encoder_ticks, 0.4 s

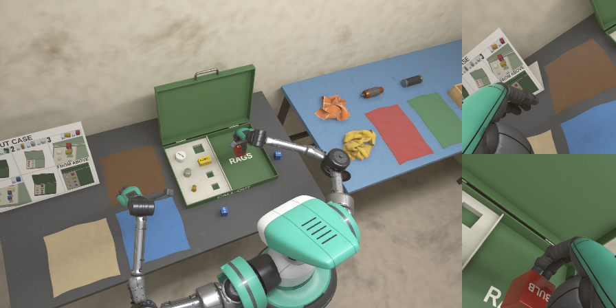R joints 90 45 -77 98 -127 82 -117, 600 -179 128, -2 0 -100, 98 -20 -2, 39, tips 15 18 124, 24 72 125, 7 72 125, -10 42 56, -22 42 51. L joints 100 82 -62 110 83 -85 28, 481 363 284, 0 -1 -100, -100 0 0, 96, tips 15 12 123, 21 -106 124, 4 -106 125, -13 -107 122, -28 -104 102. Torso joints 237. Base. Camera -151 549 1637, 41 -37 -83, -53 -84 12
3068,2563,1176,3160,607,2979,714,39,15,18,124,24,72,125,7,72,125,-10,42,56,-22,42,51,3182,2975,1341,3302,2997,1080,2367,96,15,12,123,21,-106,124,4,-106,125,-13,-107,122,-28,-104,102,237,0,0,2048

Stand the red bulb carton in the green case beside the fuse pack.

3089,2373,1158,2927,585,2939,676,24,16,28,122,24,66,125,6,66,123,-10,41,57,-22,42,50,3181,2976,1341,3302,2998,1081,2367,96,15,12,123,21,-106,124,4,-106,125,-13,-107,122,-28,-104,102,237,0,0,2048
